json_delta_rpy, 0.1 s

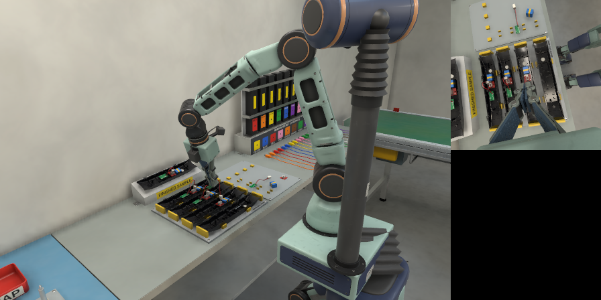R 420 81 929, 5 -33 -94, -100 -6 -4, 0. Base. Camera -306 800 1448, 63 -68 -37, -74 -67 -3

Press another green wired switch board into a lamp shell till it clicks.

{"arm": {"position": {"x": -0.3, "y": 1.0, "z": -9.3}, "rotation": {"roll": -0.1, "pitch": -0.3, "yaw": 0.3}}}
